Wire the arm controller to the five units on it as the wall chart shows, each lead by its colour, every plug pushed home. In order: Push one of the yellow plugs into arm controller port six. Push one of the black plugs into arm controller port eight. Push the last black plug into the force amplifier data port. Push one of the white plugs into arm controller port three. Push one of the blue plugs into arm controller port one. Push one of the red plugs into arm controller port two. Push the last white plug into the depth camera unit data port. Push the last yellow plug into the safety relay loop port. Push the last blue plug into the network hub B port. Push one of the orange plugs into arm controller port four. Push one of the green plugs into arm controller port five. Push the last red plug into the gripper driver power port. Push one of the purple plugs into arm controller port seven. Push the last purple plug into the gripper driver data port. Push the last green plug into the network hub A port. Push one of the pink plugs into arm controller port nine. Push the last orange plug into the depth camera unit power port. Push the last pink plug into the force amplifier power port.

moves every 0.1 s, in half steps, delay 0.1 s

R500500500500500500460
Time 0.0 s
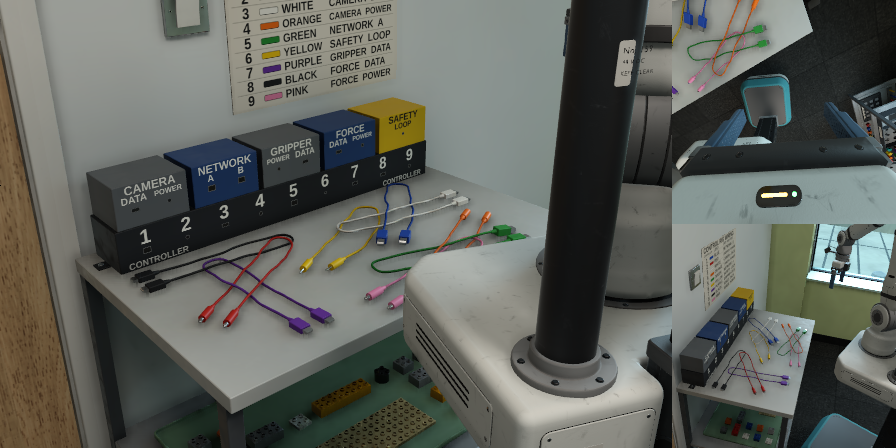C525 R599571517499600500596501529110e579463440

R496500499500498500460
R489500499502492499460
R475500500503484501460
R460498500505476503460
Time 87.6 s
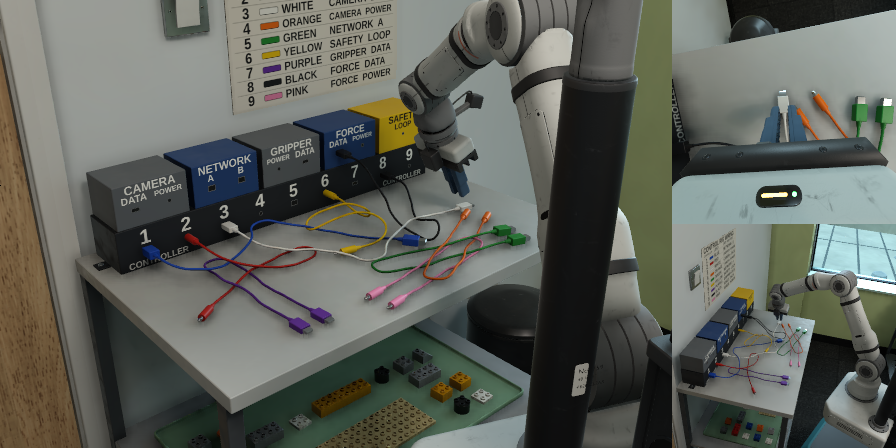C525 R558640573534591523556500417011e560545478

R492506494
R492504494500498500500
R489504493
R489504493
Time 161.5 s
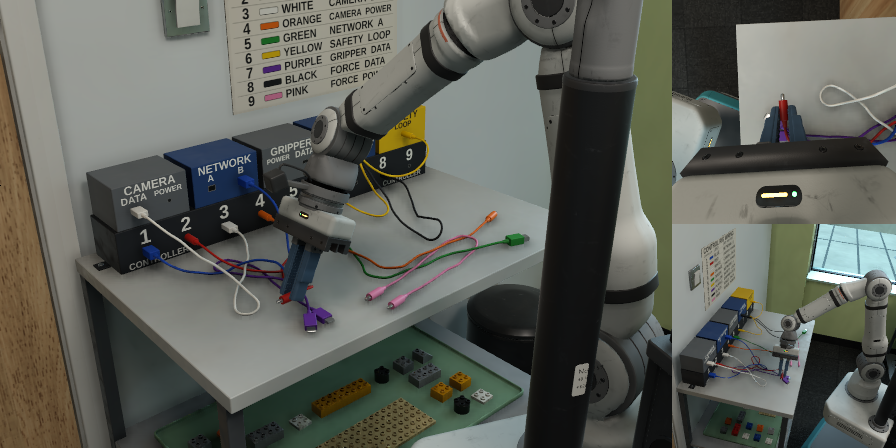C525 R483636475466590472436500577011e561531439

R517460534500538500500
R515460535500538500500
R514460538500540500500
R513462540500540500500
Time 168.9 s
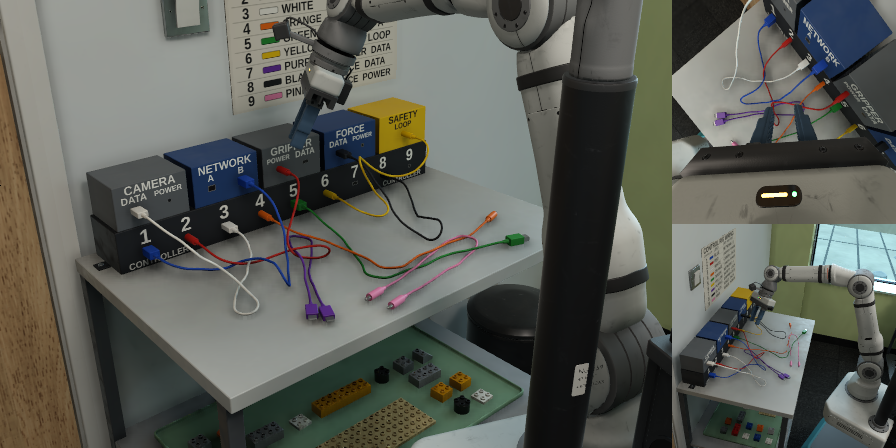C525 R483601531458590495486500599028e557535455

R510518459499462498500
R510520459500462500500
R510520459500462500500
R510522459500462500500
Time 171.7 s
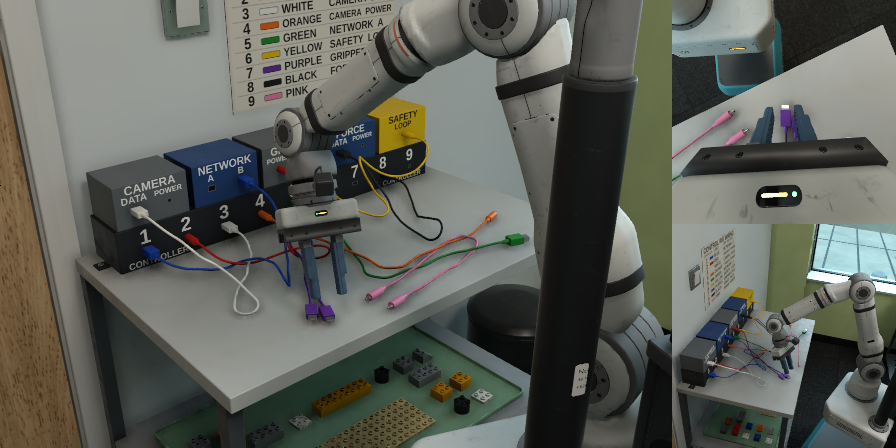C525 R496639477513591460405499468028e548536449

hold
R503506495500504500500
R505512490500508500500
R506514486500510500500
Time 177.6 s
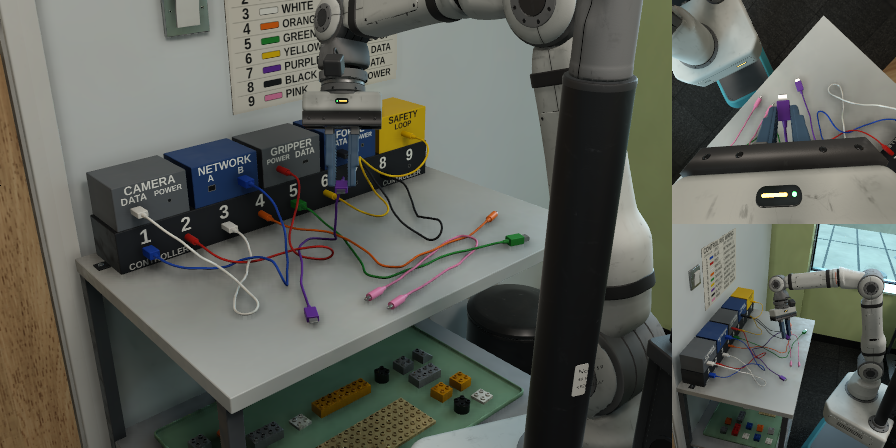C525 R502602496493590458401499514017e561532446

R520464538500540500500
R523468539497540499500
R523474539500540500500
R523478541500540500500
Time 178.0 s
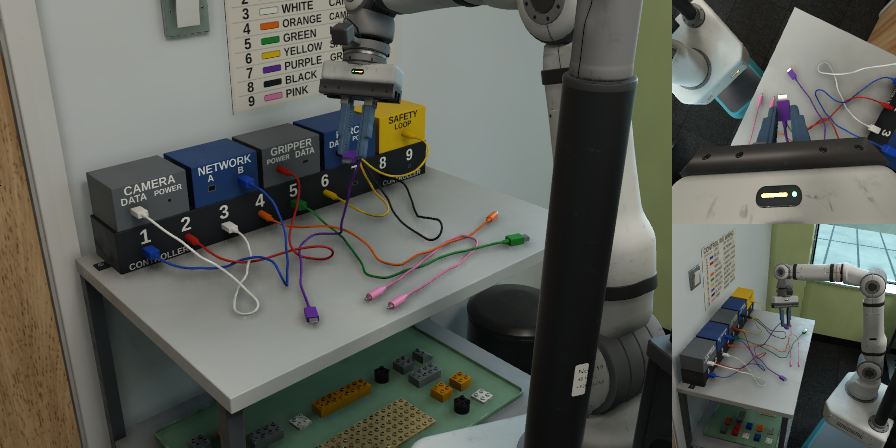C525 R505595503483590460408499538017e563532446

R526482542500538500500
R525488545500540500500
R525494545500540500500
R524498543500540500500
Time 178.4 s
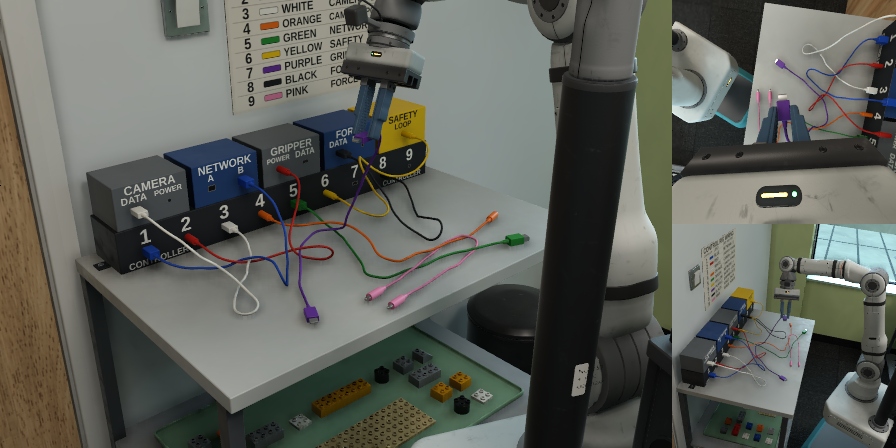C525 R511591513471590468425499566017e566532447

R524502543500540500500
R524504543500540500500
R524506543502540499500
R522510543502538499500
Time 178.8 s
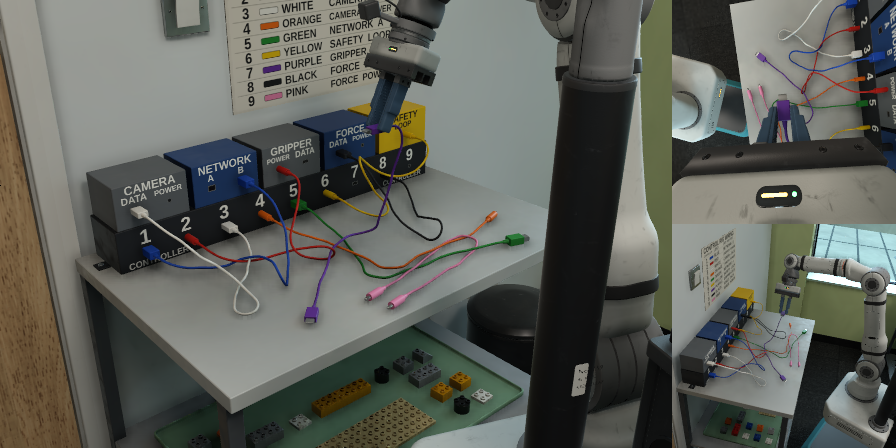C525 R516591521463590476444500583017e568532447

R520514544500538500500
R520516544500540500500
R520518544500540500500
R520518542500540500500
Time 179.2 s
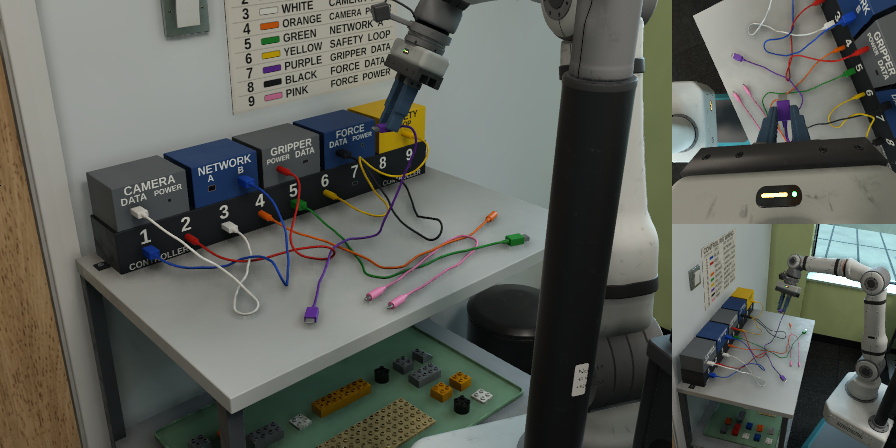C525 R520594530458590487470500595017e569532448

R518522543500540500500
R516524543500540500500
R516526543502540499500
R515528546502540499500
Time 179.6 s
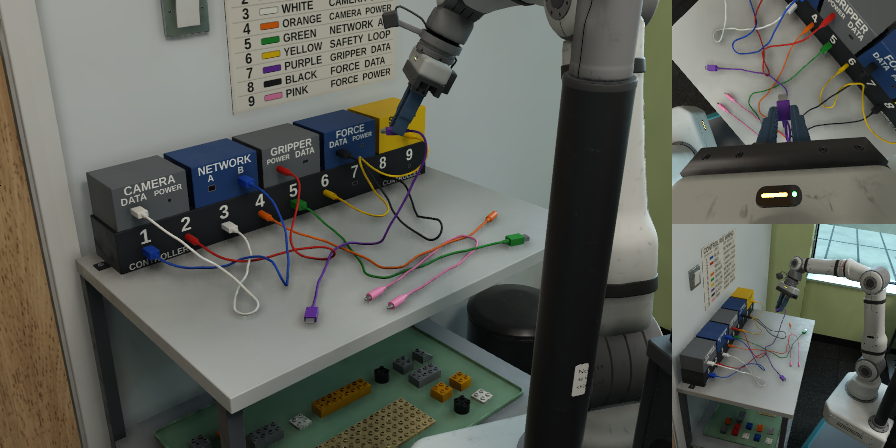C525 R524598539456590499498501600017e570532450

R515530546500540500500
R515532546500540500500
R513538546500540500500
R511540547502540499500
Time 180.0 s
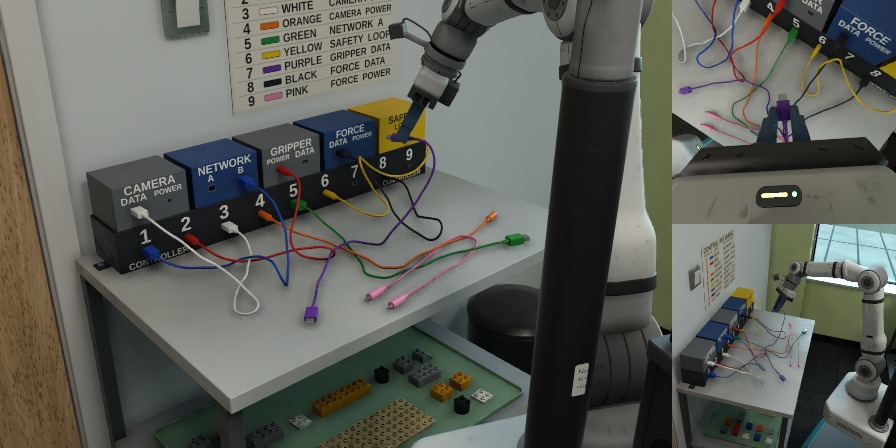C525 R527605549457590511527501596017e570533452

R509546549502540499500
R509550549500540500500
R508560552500540500500
R506568557500540500500
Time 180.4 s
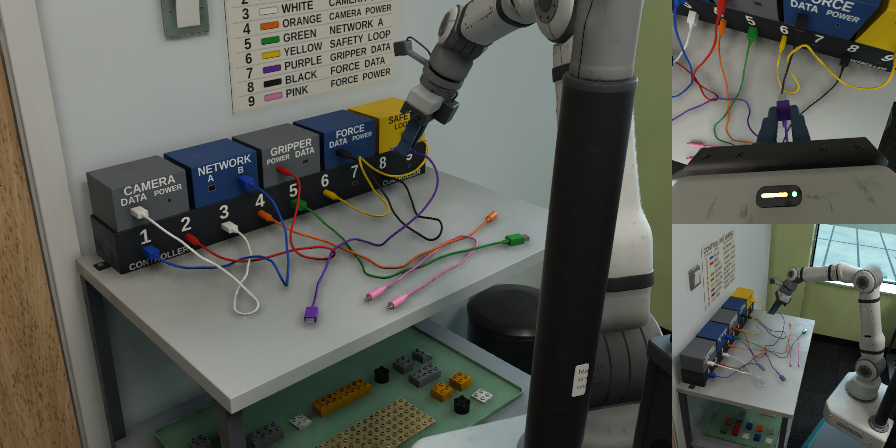C525 R530616560464590524557501582017e568535460

R495578563502536499500
R483584566502532499500
R464582566502522499500
R449570564500512500500
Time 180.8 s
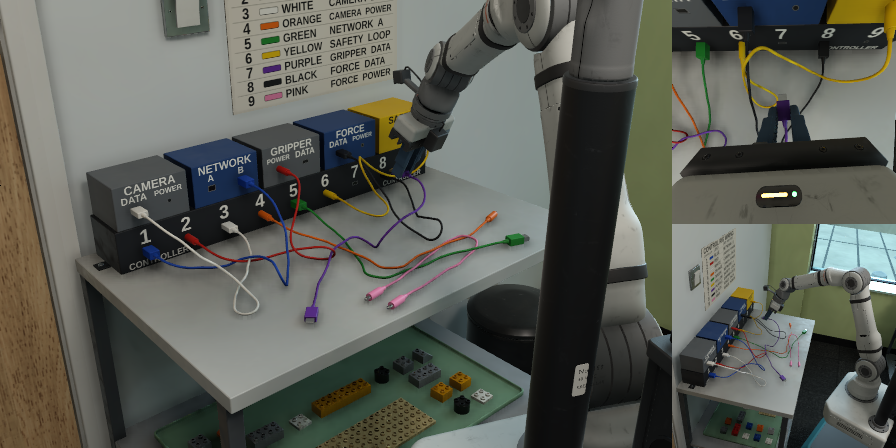C525 R528633573471590532575501566017e564542474

R442548556500504500500
R442526548
R457510535
R471504522
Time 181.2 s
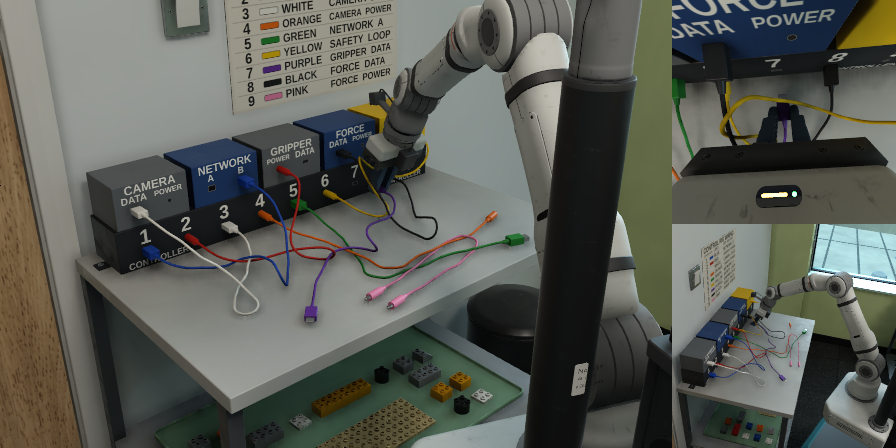C525 R518642584472590533578501563017e558549483

R488500510
hold
hold
hold
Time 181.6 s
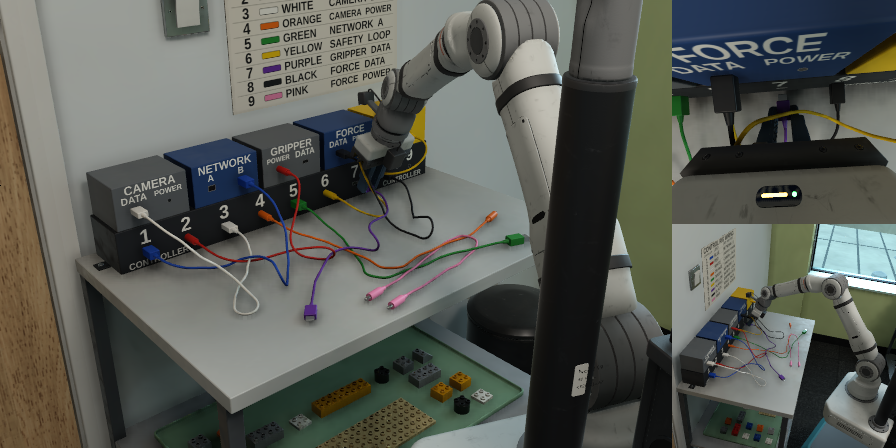C525 R514642587472590533577501563017e556551486

hold
hold
hold
hold
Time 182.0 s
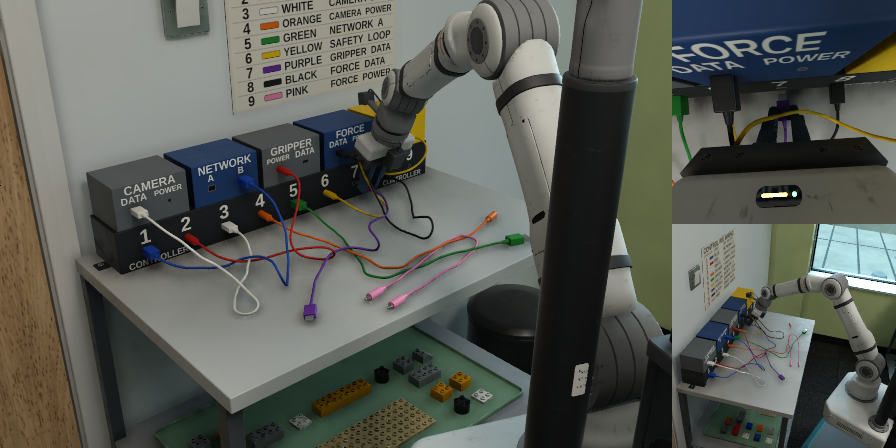C525 R514642587472590533577501563017e556551486

hold
hold
hold
R496498501
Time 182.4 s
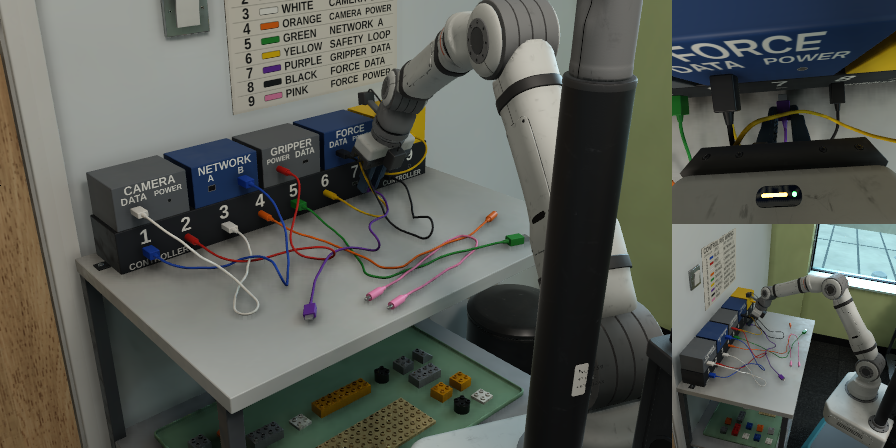C525 R514642587472590533577501563017e556551486

R493498504
R492500507
R494500508
R494500508
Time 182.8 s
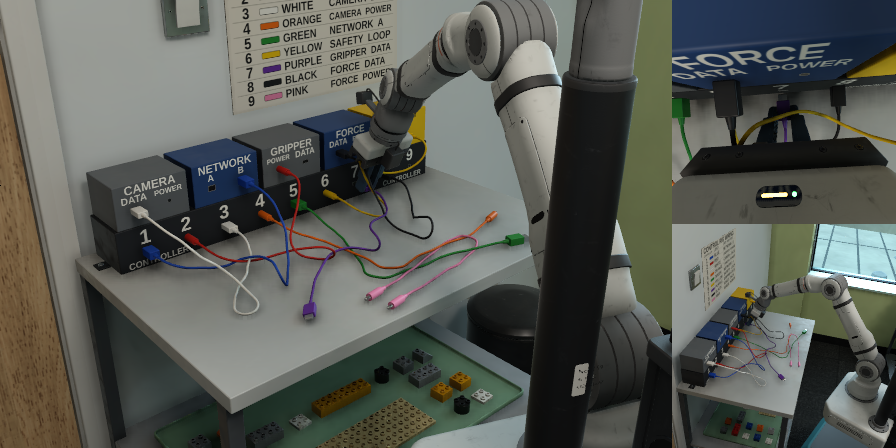C525 R513642588472590533577501563017e556552487

R494498506
R492498507
R492498509
R491498511503500501500
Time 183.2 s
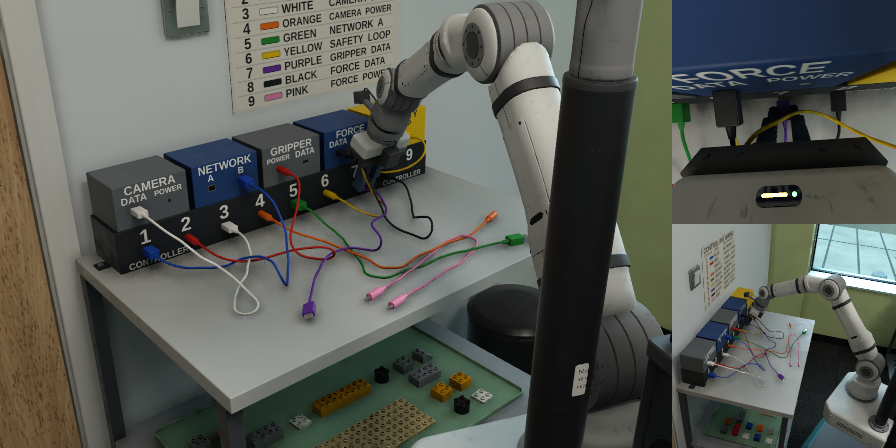C525 R512642589473590533577501563017e555553488

R489498512
R487498512
R487498512
R490498509
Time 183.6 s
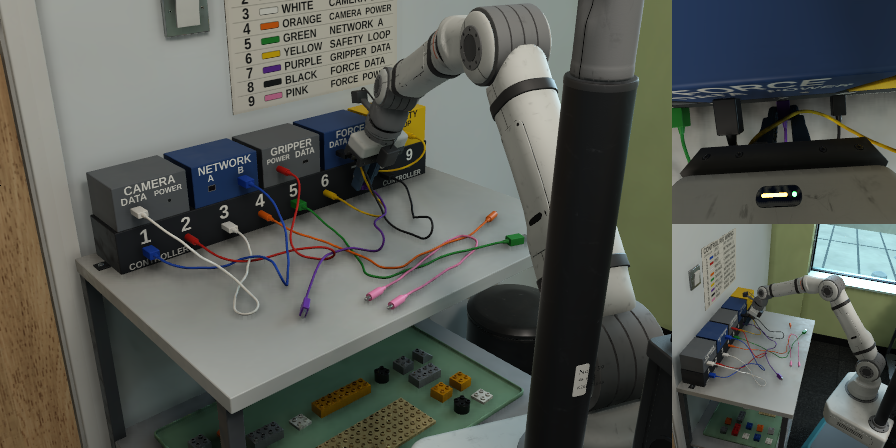C525 R511642590473590533578500563017e554554489

hold
hold
R495500506503500501500
R500500500500500500514
R500500500500500500511
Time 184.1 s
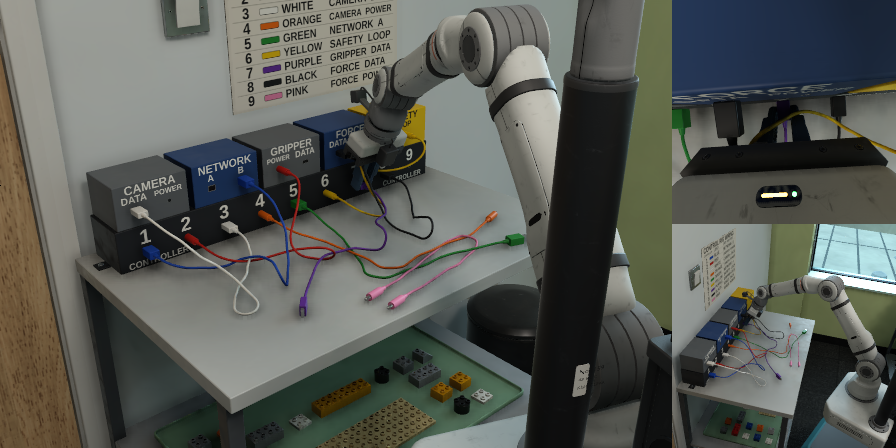C525 R511642590473591532578500563017e554554489

hold
hold
R500498500
R503486497
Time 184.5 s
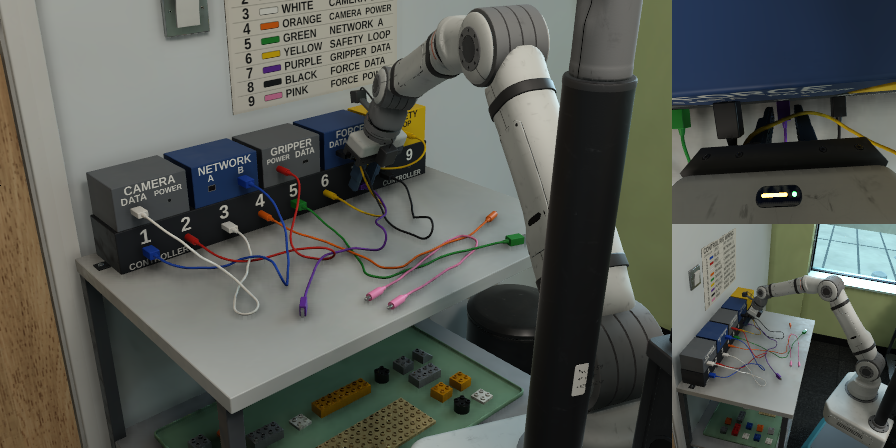C525 R511642590473591532578500563028e554554489

R506468492500500500490
R511442482501496502490
R514422470501492502500
R518412450503486501500
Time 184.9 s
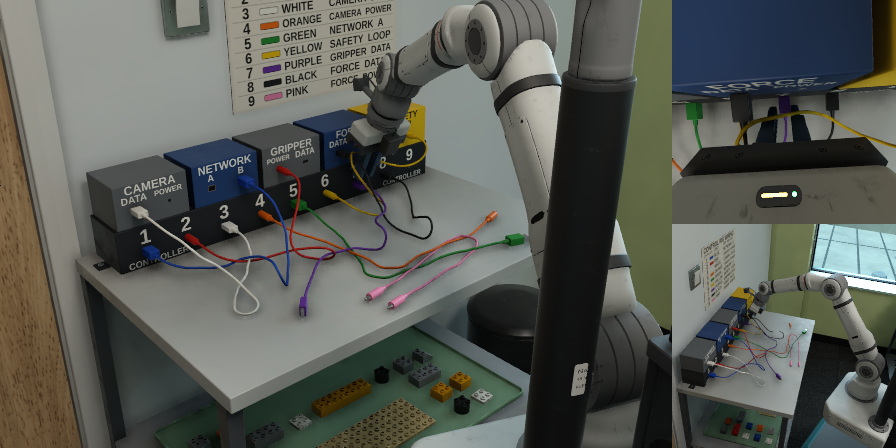C525 R513632587471590532576501565018e557549483

R521414435503480501500
R523422419503474501500
R520430412501468502500
R516442407501464504505
